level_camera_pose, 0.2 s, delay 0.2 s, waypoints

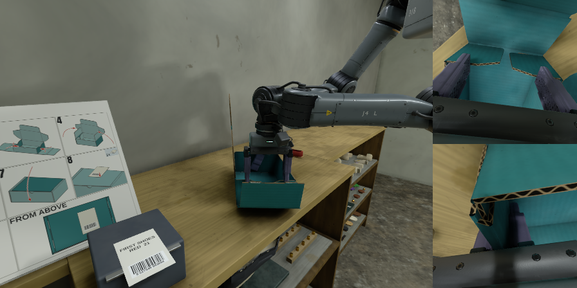R 145 319 796, -34 94 5, -6 4 -100, 17. L 135 254 553, 1 100 1, -100 1 7, 94. Base. Camera 349, 0 28 96, 100 1 0
R536580449466594505494504400017 L534563388501600501400501507094 B500500500

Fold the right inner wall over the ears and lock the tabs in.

R536582450464593509493507400016 L534564388501600501400501507094
